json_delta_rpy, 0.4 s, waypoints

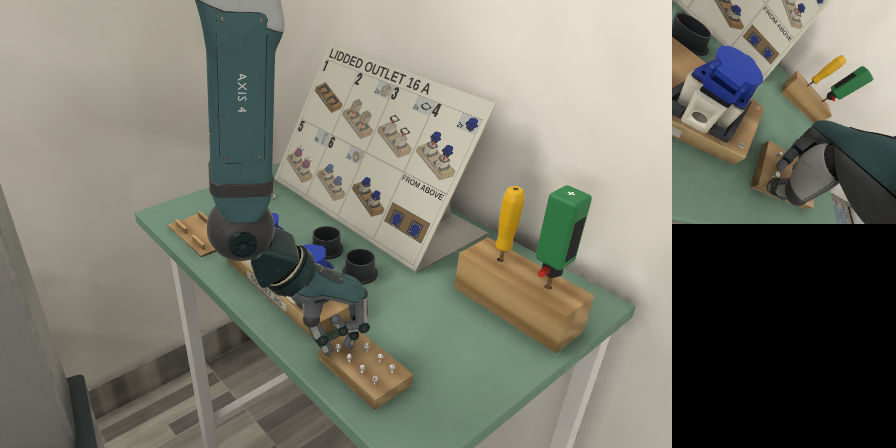R -50 -446 36, -12 0 -99, -10 -99 1, 6, tips 15 32 124, 16 62 126, 6 43 74. Base. Camera -582 -176 608, 75 -38 -54, -44 -90 1

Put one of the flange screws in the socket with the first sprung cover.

{"arm": {"position": {"x": 0.0, "y": 0.2, "z": 0.7}, "rotation": {"roll": 0.1, "pitch": 0.0, "yaw": 0.0}, "grip": 0.00, "thumb": {"thumb_x": 0.0, "thumb_y": 4.8, "thumb_z": 0.0}, "index": {"index_x": -0.1, "index_y": -3.4, "index_z": 0.1}, "middle": {"middle_x": -0.3, "middle_y": 0.0, "middle_z": -0.2}}, "base": {"forward": 0.4, "left": 0.0, "turn_left": 0.0}}
